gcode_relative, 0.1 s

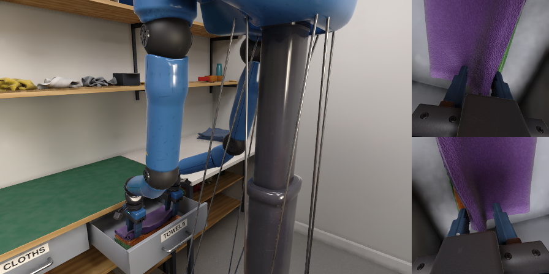R 436 -107 725, 13 -1 -99, 99 0 13, 42. L 438 108 725, 14 0 -99, -99 0 -14, 42. Base. Camera -374 634 1383, 61 -75 -25, -78 -63 1

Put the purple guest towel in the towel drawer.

T1 G91 G1 X-1.2 Y0.8 Z0.0 A0.2 B2.6 C0.0 S41.9
T2 G91 G1 X-1.1 Y-0.1 Z0.0 A0.3 B2.0 C0.0 S41.7
